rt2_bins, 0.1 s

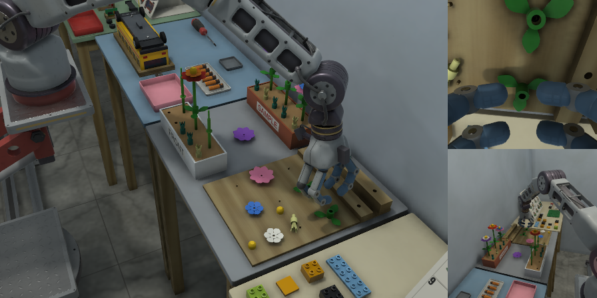R 763 -606 58, 4 -22 -98, 99 17 0, 22, tips 18 -19 131, 18 19 131, -18 19 130, -18 -19 130. Base. Camera 282 -1105 734, 33 69 -64, 90 -43 0

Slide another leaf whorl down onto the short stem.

0 128 127 122 128 128 128 211 128 128 128 128 128 128 128 128 128 128 128 128 128 128 128
